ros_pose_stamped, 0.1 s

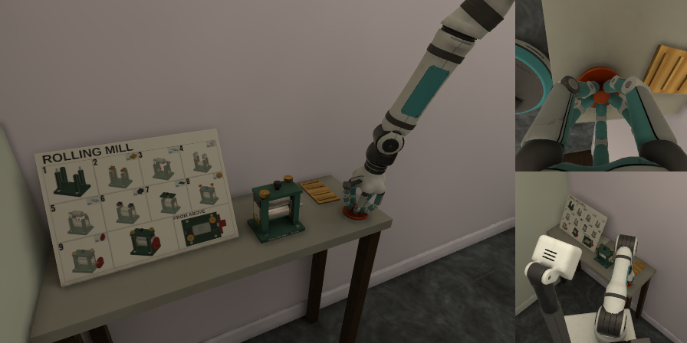R 588 -213 829, 17 -14 -98, -13 -99 12, 21, tips 0 -18 146, 19 -6 146, 12 15 146, -10 14 146, -17 -6 146. Base. Camera 684 638 1364, 23 -86 -46, -97 -26 0
pose: {position: {x: 0.5879, y: -0.2131, z: 0.8290}, orientation: {x: 0.992, y: -0.058, z: 0.089, w: 0.064}}
gripper: {position: 0.0208}
thumb: {thumb_x: 0.0000, thumb_y: -0.0184, thumb_z: 0.1459}
index: {index_x: 0.0186, index_y: -0.0064, index_z: 0.1460}
middle: {middle_x: 0.0116, middle_y: 0.0153, middle_z: 0.1464}
ring: {ring_x: -0.0101, ring_y: 0.0144, ring_z: 0.1463}
little: {little_x: -0.0166, little_y: -0.0056, little_z: 0.1456}
base: {forward: 0.0000, left: 0.0000, turn_left: 0.000}

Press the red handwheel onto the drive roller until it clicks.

pose: {position: {x: 0.5880, y: -0.2131, z: 0.8350}, orientation: {x: 0.992, y: -0.058, z: 0.089, w: 0.064}}
gripper: {position: 0.0058}
thumb: {thumb_x: 0.0000, thumb_y: -0.0044, thumb_z: 0.1379}
index: {index_x: -0.0014, index_y: 0.0006, index_z: 0.1340}
middle: {middle_x: -0.0014, middle_y: -0.0027, middle_z: 0.1334}
ring: {ring_x: 0.0029, ring_y: -0.0026, ring_z: 0.1333}
little: {little_x: 0.0014, little_y: 0.0004, little_z: 0.1346}
base: {forward: 0.0002, left: 0.0002, turn_left: 0.000}
